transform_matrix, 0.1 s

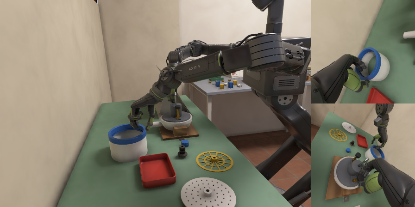R 494 21 147, 1 0 -100, 35 94 1, 17, tips 15 30 124, 24 63 126, 6 61 124, -10 40 63, -21 39 57. L 627 293 127, 16 19 -97, -91 40 -7, 34, tips 15 -22 124, 24 -71 125, 7 -72 125, -10 -40 66, -21 -39 60. Base. Camera 519 1033 457, 6 -95 -31, -100 -4 -7
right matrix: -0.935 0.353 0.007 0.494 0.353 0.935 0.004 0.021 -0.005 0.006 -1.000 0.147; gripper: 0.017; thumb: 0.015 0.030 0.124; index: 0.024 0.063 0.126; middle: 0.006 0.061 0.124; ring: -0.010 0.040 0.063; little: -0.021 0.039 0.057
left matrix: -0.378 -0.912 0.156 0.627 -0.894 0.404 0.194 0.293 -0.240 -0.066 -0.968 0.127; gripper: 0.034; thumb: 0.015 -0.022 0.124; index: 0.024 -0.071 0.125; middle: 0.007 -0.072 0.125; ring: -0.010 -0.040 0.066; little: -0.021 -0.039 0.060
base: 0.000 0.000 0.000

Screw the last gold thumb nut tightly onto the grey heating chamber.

right matrix: -0.842 0.540 0.007 0.493 0.540 0.842 0.002 0.021 -0.004 0.005 -1.000 0.146; gripper: 0.002; thumb: 0.017 0.051 0.116; index: 0.022 0.050 0.122; middle: 0.006 0.053 0.121; ring: -0.010 0.040 0.060; little: -0.020 0.039 0.055
left matrix: -0.378 -0.912 0.156 0.627 -0.894 0.404 0.194 0.292 -0.240 -0.067 -0.969 0.128; thumb: 0.016 -0.023 0.124; index: 0.024 -0.072 0.125; middle: 0.006 -0.072 0.125
